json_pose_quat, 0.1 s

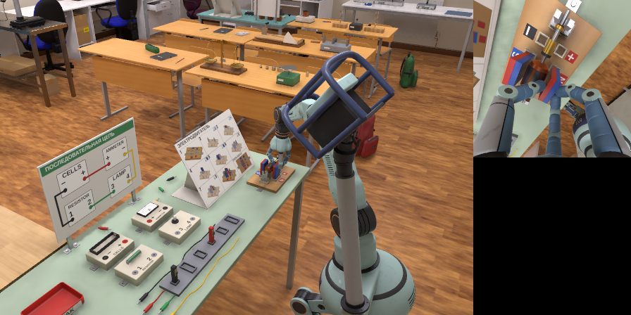R 372 -298 90, 5 0 -100, -100 4 -5, 15, tips 0 -20 146, 7 11 142, -7 11 142. Base. Camera -204 1185 1054, 40 -76 -51, -88 -47 1
{"arm": {"position": [0.372, -0.298, 0.090], "rotation": [0.019, -0.691, 0.722, -0.016], "gripper": 0.015, "thumb": [0.000, -0.020, 0.146], "index": [0.007, 0.011, 0.142], "middle": [-0.007, 0.011, 0.142]}, "base": [0.000, 0.000, 0.000]}

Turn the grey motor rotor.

{"arm": {"position": [0.372, -0.298, 0.089], "gripper": 0.032, "thumb": [0.000, -0.029, 0.146], "index": [0.019, 0.014, 0.144], "middle": [-0.020, 0.014, 0.144]}}
